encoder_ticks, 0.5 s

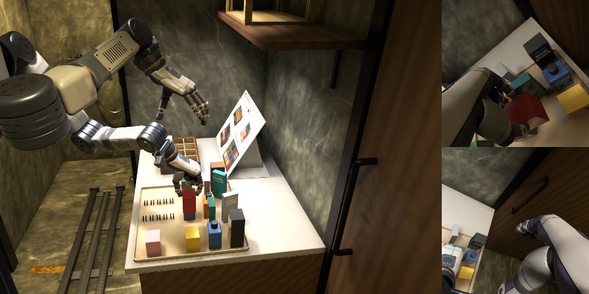R joints 92 4 -79 84 -126 93 -104, 587 90 446, 0 0 -100, 100 0 0, 96, tips 15 -12 123, 21 106 124, 4 106 125, -13 107 122, -28 104 102. L joints 23 15 -29 96 0 -83 43, 585 159 155, -3 -1 -100, -97 -25 3, 23, tips 15 -20 124, 16 -73 126, 7 -43 67, -9 -40 59, -21 -39 54. Torso joints 907. Base. Camera 743 -685 772, -6 88 -47, 100 8 1
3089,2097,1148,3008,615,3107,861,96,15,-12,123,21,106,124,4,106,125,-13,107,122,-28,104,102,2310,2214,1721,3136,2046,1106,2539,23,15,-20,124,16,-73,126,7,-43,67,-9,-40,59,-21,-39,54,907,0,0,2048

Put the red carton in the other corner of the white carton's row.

3089,2098,1148,3010,614,3107,861,96,15,-12,123,21,106,124,4,106,125,-13,107,122,-28,104,102,2218,2374,1844,3293,2182,1083,2477,8,16,-32,122,17,-61,123,7,-44,63,-10,-41,57,-21,-41,51,907,0,0,2048
